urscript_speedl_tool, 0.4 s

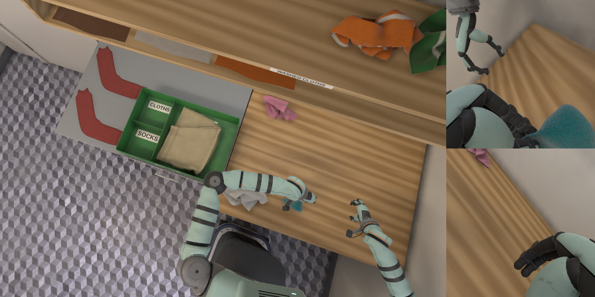R 554 1145 -32, -1 100 1, 22 0 98, 44, tips 13 11 104, 18 67 105, 4 68 105. L 347 1147 19, -1 100 0, -97 -1 22, 2, tips 13 -28 105, 19 -42 105, 4 -43 106. Base. Camera 2073, 0 98 21, 100 0 0

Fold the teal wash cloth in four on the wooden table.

speedl(in_tool([0.000, 0.000, 0.000, 0.00, 0.00, 0.00]), a=5) # right
rq_move(115) # right
set_thumb([0.000, 0.000, 0.000]) # right
set_index([0.000, 0.000, 0.000]) # right
set_middle([0.000, 0.000, 0.000]) # right
speedl(in_tool([-0.015, 0.079, -0.088, 0.00, 0.00, -0.31]), a=5) # left
rq_move(255) # left
set_thumb([0.000, 0.000, 0.000]) # left
set_index([0.000, 0.000, 0.000]) # left
set_middle([0.000, 0.000, 0.000]) # left
set_base([0.000, 0.000, 0.000])
